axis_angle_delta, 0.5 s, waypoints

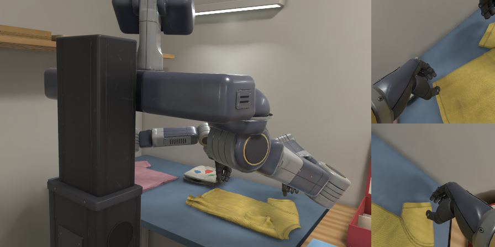R 678 -125 54, 2 0 -100, 100 0 2, 30, tips 15 24 124, 21 69 126, 4 69 125, -12 70 122, -28 72 109. L 605 121 58, 2 0 -100, -100 0 -2, 28, tips 15 -26 124, 21 -69 126, 4 -69 125, -12 -70 122, -27 -72 109. Base. Camera -491 -506 484, 79 60 -16, 61 -79 4

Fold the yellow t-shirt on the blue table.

right position: 0.0 0.1 -3.5; rotation: 0.17 -0.98 0.07 0.8; gripper: 3.0; thumb: 0.0 0.0 0.0; index: 0.0 0.0 0.0; middle: 0.0 0.0 0.0; ring: 0.0 0.0 0.0; little: 0.0 0.0 0.0
left position: 0.1 -0.3 -3.9; rotation: 0.33 -0.94 -0.03 0.7; gripper: 3.1; thumb: 0.0 0.2 0.0; index: 0.0 -0.1 0.0; middle: 0.0 0.0 0.0; ring: 0.0 0.0 0.0; little: 0.0 0.0 0.0
base: 0.0 0.0 0.0
